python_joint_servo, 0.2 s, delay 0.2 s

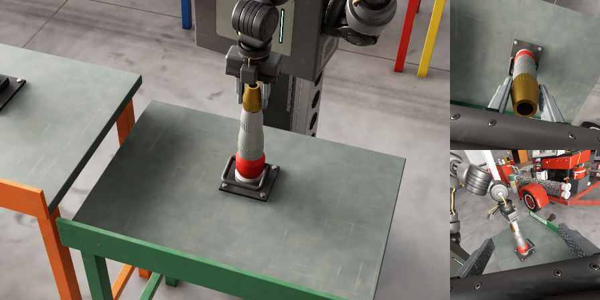R joints 103 55 -34 126 -64 25 -54, 402 -163 467, 34 88 -32, 93 -36 -1, 110. L joints 149 17 -123 116 -53 45 -163, 424 138 253, 0 0 -100, -17 99 0, 43. Torso joints 582. Camera 1477 622 1229, -63 -33 -70, -46 89 0
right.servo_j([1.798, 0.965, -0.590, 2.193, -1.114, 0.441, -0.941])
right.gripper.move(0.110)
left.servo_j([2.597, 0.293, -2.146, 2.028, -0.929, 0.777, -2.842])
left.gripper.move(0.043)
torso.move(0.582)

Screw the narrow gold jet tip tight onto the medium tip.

left.servo_j([2.593, 0.294, -2.140, 2.027, -0.935, 0.776, -2.783])
left.gripper.move(0.058)
